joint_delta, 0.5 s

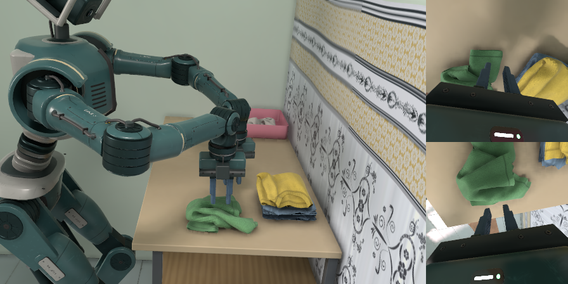R joints 86 53 -91 106 -94 84 -35, 456 -230 96, 4 4 -100, 100 -3 3, 27. L joints 88 -3 -99 63 92 -80 -15, 503 -70 71, 2 -1 -100, 99 15 2, 27. Torso joints 340. Base. Camera 344 -1238 646, 8 93 -37, 100 -6 6

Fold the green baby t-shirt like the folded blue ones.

R491490489477518527496500 L484473512432532465473500
